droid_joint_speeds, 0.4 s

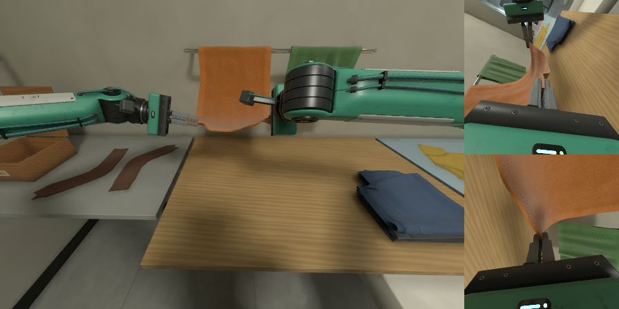R joints 122 39 -93 124 63 -86 -4, 578 -118 1096, 85 0 -53, 53 0 85, 3. L joints 129 53 -123 105 6 40 24, 578 114 1090, 10 -96 -24, -30 20 -93, 3. Torso joints 460. Base. Head 0 34. Camera 143 1 1269, 82 0 -57, 0 -100 0

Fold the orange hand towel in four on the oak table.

[0.12, 0.00, 0.14, -0.04, 0.69, -0.16, -0.10, 0.96, 0.30, 0.08, -0.18, 0.24, -0.04, 0.04, 0.83, 0.96, 0.002, 0.000, 0.000, 0.000, 0.00, 0.00]
